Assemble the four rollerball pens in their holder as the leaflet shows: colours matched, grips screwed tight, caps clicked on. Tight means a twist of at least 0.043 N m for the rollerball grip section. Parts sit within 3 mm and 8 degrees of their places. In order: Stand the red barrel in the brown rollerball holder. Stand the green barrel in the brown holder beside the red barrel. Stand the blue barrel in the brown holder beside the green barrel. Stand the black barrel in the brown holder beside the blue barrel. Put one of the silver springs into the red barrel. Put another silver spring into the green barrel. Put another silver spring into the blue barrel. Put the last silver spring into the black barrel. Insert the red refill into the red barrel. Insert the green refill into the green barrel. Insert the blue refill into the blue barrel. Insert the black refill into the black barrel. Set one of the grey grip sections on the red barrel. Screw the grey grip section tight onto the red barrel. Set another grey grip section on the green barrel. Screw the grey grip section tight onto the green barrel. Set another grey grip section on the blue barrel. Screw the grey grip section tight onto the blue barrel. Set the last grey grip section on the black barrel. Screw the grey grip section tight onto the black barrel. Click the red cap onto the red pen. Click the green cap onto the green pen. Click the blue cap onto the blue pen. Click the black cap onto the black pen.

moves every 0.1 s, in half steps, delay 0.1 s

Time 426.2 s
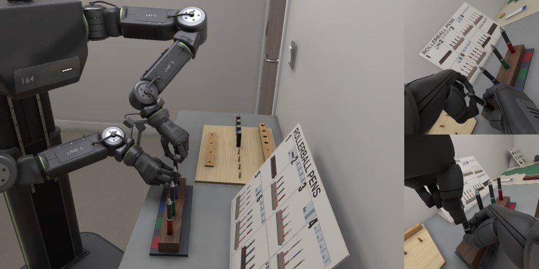C528 R482638447580553527532500405007t513529605i520548605m506550605r491536547l482535543e375618419 L483626447509600499415508552001t511471591i519453592m506462558r492465552l482466547e491547517

Lt503486494
Lt498499500i503501500
Lt496502500i503498500
Li502496500
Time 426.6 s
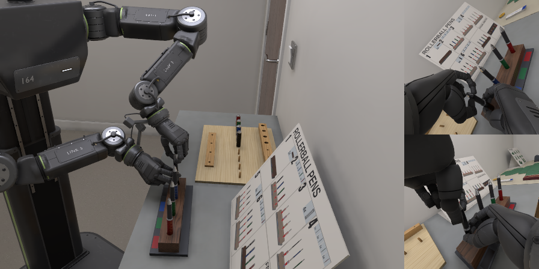C528 R482638447580553527532500405007t513529605i519548605m506550605r491536547l482535543e375618419 L483626447509600499415508552000t508471591i522454592m506462558r492465552l482466547e491547517

Lt499503500i500496500
Lt504503499i496495500
Lt508503499i493496500
Lt509502500i493498500
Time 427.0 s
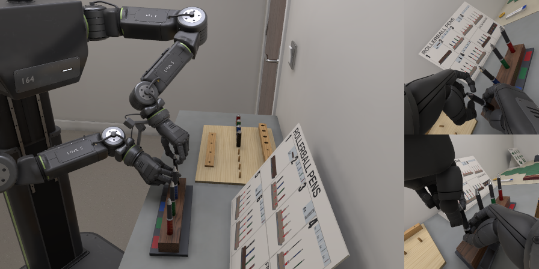C528 R482638447580553527532500405007t513529605i519548605m506550605r491536547l482535543e375618419 L483626447509600499415508552006t510474590i520449592m506462558r492465552l482466547e491547517

Lt506499499i495502499
Lt503492498i499509497
Lt501487495i502514494
Lt498487495i502513494
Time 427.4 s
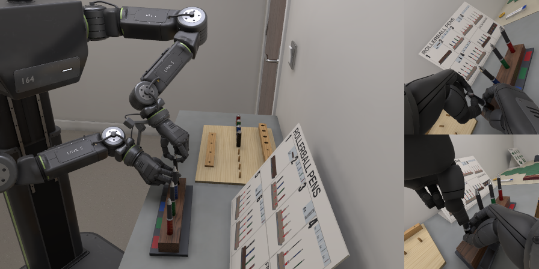C528 R482638447580553527532500405007t513529605i519548605m506550605r491536547l482535543e375618419 L483626447509600499415508552002t516472590i516452591m506462558r492465552l482466548e491547517

hold
Ri499490496
Lt500487495
Lt501487494i498512493
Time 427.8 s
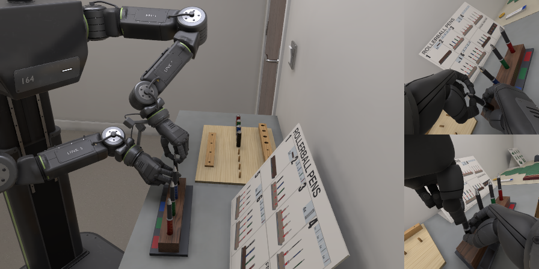C528 R482638447580553527532500405007t513529605i521548605m506550605r491536547l482535543e375618419 L483626447509600499415508552001t512471590i519453592m506462558r492465552l482466547e491547517

Lt502487494
Lt503487494
Lt503486494i497512493
hold
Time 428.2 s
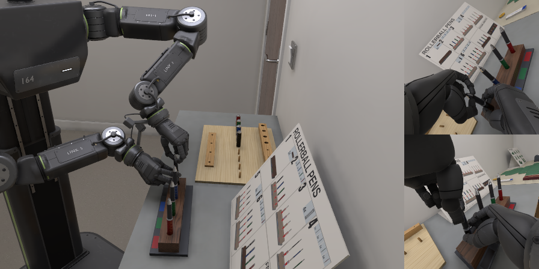C528 R482638447580553527532500405007t513529605i521548605m506550605r491536547l482535543e375618419 L483626446509600499415508552000t511471591i520454592m506462558r492465552l482466547e491547517

Lt505488495i498510494
Lt503493497i498506496
Lt498500499i502500499
Lt495502499i506498499
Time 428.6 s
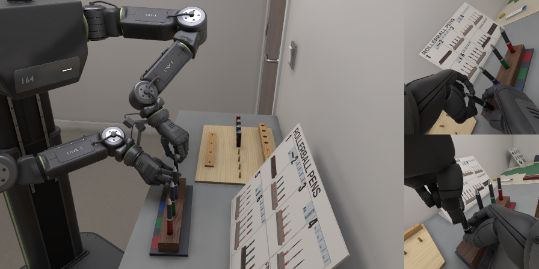C528 R482638447580553527532500405007t513529605i521548605m506550605r491536547l482535543e375618419 L483626447509600499415508552000t510470591i521454592m506462558r492465552l482466548e491547517

Lt497503500i503496500
Lt502503500i498495500
Lt507503500i494496500
Lt508502500i493497500
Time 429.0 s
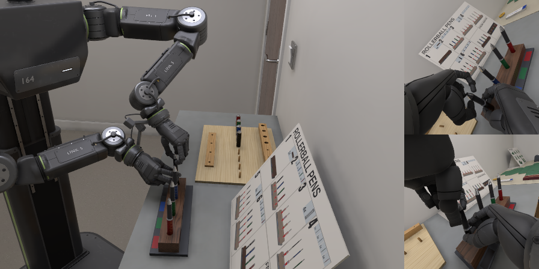C528 R482638447580553527532500405007t513529605i521548605m506550605r491536547l482535543e375618419 L483626447509600499415508552005t510474590i521449592m506462558r492465552l482466548e491547517

Lt499500500i501500500
Lt501500500i499498500m500501503r500500501l500500501
Lt501501500i497498500m500501504r500500502l501501503
hold
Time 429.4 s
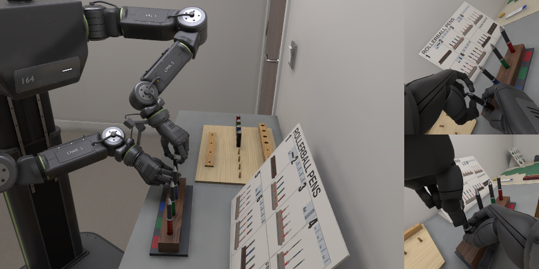C528 R482638447580553527532500405007t513529605i521548605m506550605r491536547l482535543e375618419 L483626447509600499415508552007t513474590i518447592m506463560r492465553l482466548e491547517

L494500500
L490500503t501500500r500501501
L490500503
hold
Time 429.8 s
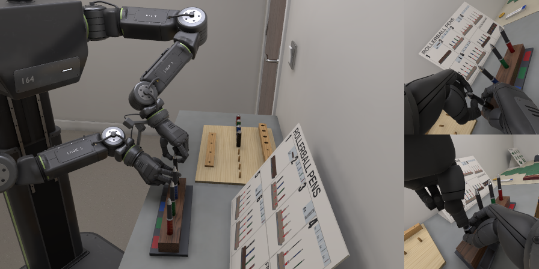C528 R482638447580553527532500405007t513529605i521548605m506550605r491536547l482535543e375618419 L482626447509600499415508552008t514475590i515446592m506463562r492465555l482467550e491547517

Lr500501501
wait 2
Lt500497500i500504500
Lt500496500i500505500
Lt500496500i501505500
Ri497491497 Li500500499
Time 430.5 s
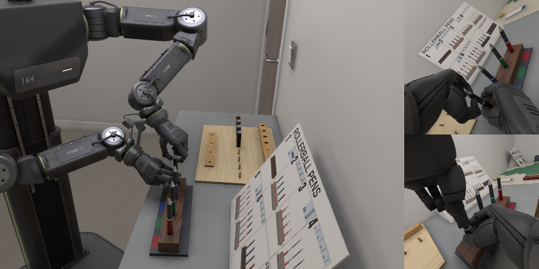C528 R482638447580553527532500405007t513529605i521548605m506550605r491536547l482535543e375618419 L482626447509600499415508552004t515472590i515449592m506463562r492466556l482467550e491547517

hold
Lt500498500
Lt500497500
Lt500497500
Lt500501500
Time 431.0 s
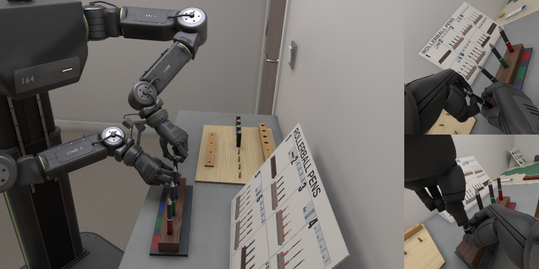C528 R482638447580553527532500405007t513529605i520548606m506550605r491536547l482535543e375618419 L482626447509600499415508552002t515470591i515448592m506463562r492466556l482467550e491548517

Lt500497498i501505498m500500499r500500499l500500499
Lt501494496i502509496m500500497r500500497l500500498
Lt501491495i502510495
Lm500500497l501500498
Lt501491495i501509495m500500497r500500498l501500498
Lr500500498
Lm500500497r500500498l500500498
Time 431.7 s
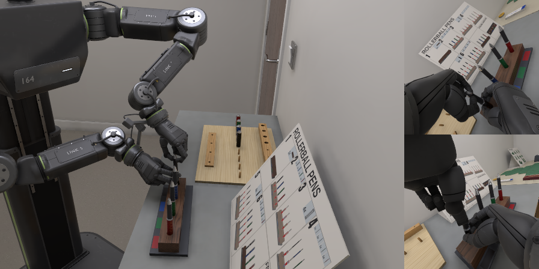C528 R482638447580553527532500405007t513529605i520548606m506550605r491536547l482535543e375618419 L482626447509600499415508552000t515469590i515449591m506463558r492466552l483467547e491548517

hold
Lm500500498r500500498l500500498
Lm500500498r500500498
hold
Lm500499498r500499498l500499498
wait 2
Lt501492496i501508496m500500501r500500501l500500501
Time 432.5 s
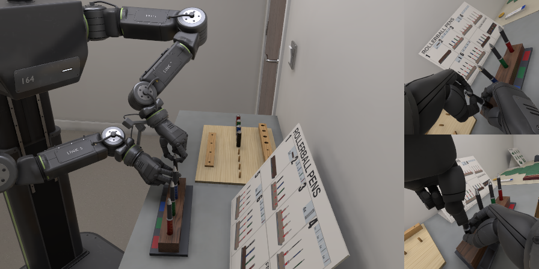C528 R482638447580553527532500405007t513529605i520548606m506550605r491536547l482535543e375618419 L482626447509600499415508552001t515469590i515449591m506462553r492466548l482466544e491548517

Lt500502499i500498499m500501502r500501502l500501502
Lt500505500i500495500m500501503r500501503l500501503
Lr500501503
Lm500500502
Lt501501500m500500502r500500502l501500501
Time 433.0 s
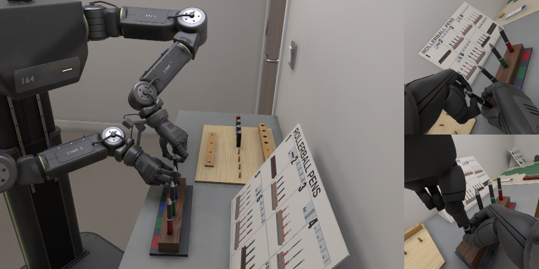C528 R482638447580553527532500405007t513529605i520548606m506550605r491536547l482535543e375618419 L482626447509600499415508552007t515474590i515445591m506463557r492467552l482467547e491548517

Ll501500501
Lt501496499i500504499
Lt501490497i501510497m500500501r500500501l500500501
Lt501485495i502514495
Lt498488496i502513495m500500501r500500501l500500501
Lt498488496
